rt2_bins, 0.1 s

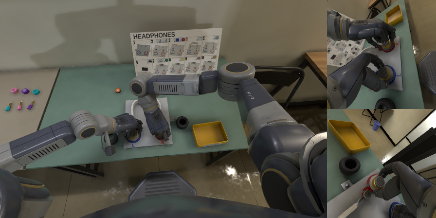R 342 -18 845, 0 0 -100, -91 -43 0, 46, tips 15 17 124, 24 78 126, 6 77 125, -10 42 57, -22 42 52. L 340 114 844, 0 1 -100, -48 88 1, 45, tips 15 -16 124, 24 -76 125, 6 -76 126, -11 -43 56, -22 -42 51. Base. Head -5 60. Camera 100 -3 1456, 50 -5 -87, -9 -100 0

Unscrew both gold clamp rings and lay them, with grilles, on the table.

0 128 128 128 129 128 98 132 128 128 128 128 128 128 128 128 128 128 128 130 128 128 129 128 128 129 128 128 98 133 128 128 128 128 128 128 128 128 128 128 129 129 128 128 129 128 128 128 128 128
